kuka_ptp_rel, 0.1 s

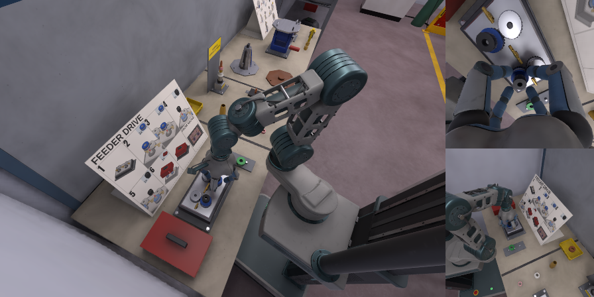R joints 16 -66 -9 135 0 54 118, 378 139 866, 0 0 -100, 37 -93 0, 46, tips 0 -32 157, 32 0 157, 0 33 157, -33 0 157. Torso joints 492. Base. Camera 209 423 1529, 28 -50 -82, -81 -59 7

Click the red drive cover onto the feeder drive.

PTP_REL {A1 -0.02, A2 0.02, A3 -0.12, A4 -0.07, A5 -0.01, A6 0.19, A7 0.01}
GRIP(46.0)
